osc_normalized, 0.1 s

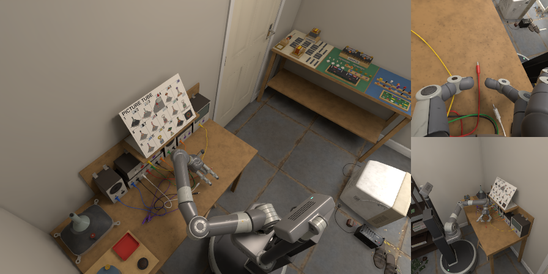R 535 -60 73, -31 -54 -78, -93 35 12, 21, tips 0 -23 158, 30 125 156, 0 21 161, -30 122 159. Camera 117 593 1460, 33 -49 -81, -77 -63 7

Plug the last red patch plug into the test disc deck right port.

[0.001, 0.000, -0.005, 0.001, 0.003, -0.003, 0.73, 0.000, 0.000, 0.000, 0.000, 0.000, 0.000, 0.000, 0.000, 0.000, 0.000, 0.000, 0.000]
